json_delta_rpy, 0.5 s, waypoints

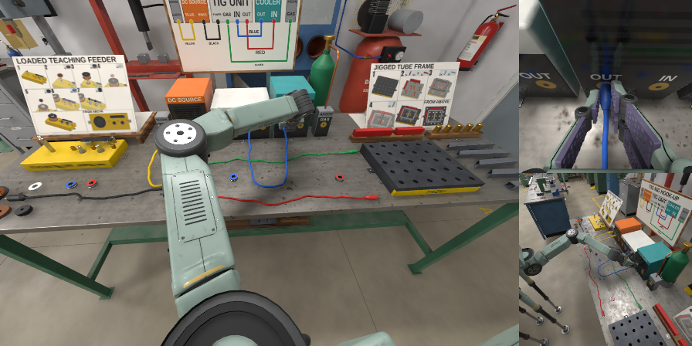R 886 -341 82, 69 -16 -70, -22 -98 0, 15. Base. Camera 234 -25 501, 68 -21 -70, -30 -95 0

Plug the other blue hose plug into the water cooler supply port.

{"arm": {"position": {"x": -2.0, "y": 0.7, "z": 1.0}, "rotation": {"roll": 0.0, "pitch": 0.1, "yaw": 0.0}, "grip": 0.25}}
